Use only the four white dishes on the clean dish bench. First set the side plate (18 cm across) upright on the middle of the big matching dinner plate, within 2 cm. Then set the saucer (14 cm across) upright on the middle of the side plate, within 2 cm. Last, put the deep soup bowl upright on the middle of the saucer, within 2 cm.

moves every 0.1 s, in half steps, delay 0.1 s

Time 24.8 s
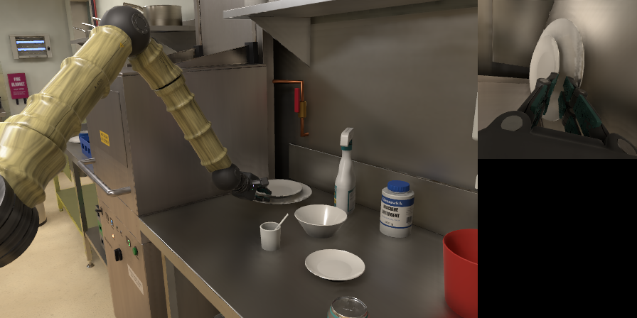C516 R515623566549553570472585455017e435489493

R493502489e496498499
Re498500500
hold
hold
R493492489497500503500
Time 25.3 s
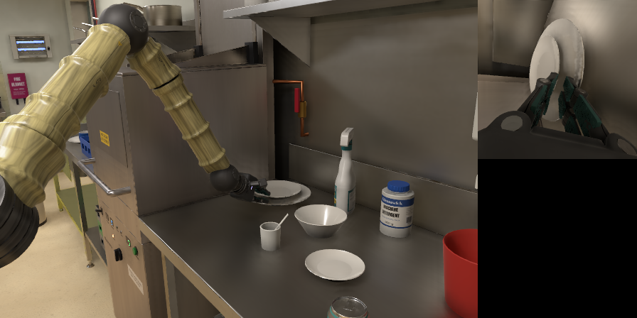C516 R515623564549553570472585455017e434488492

R486480477493502506500e491468480
R482464457490504509500e485448464
R478452442486506510500
R480448425484506512500
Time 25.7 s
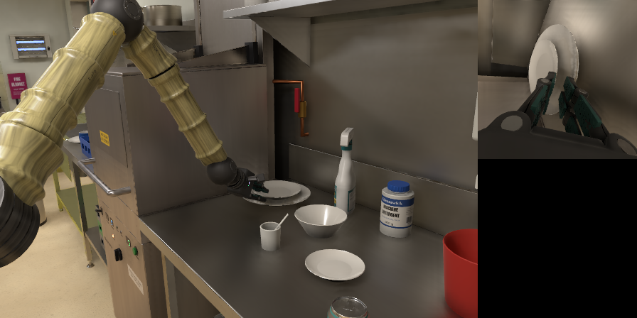C516 R512617557547559565467581451018e432481488

R483452413481508515500
R488456406481508517500
R491460403481508515500
R495464400483506514500e521440407
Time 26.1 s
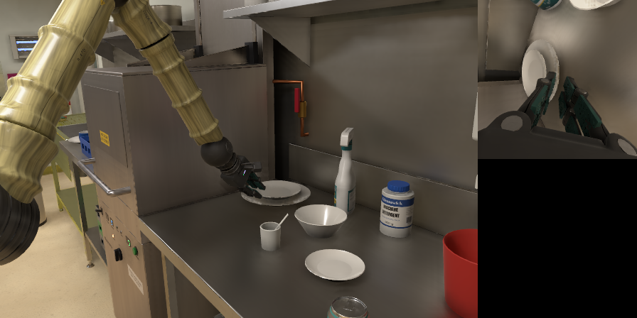C516 R508606535543573553455568443018e435460465

R498468398485506514500
R504474396488506511500
R508478397490506509500
R510482397492506508500
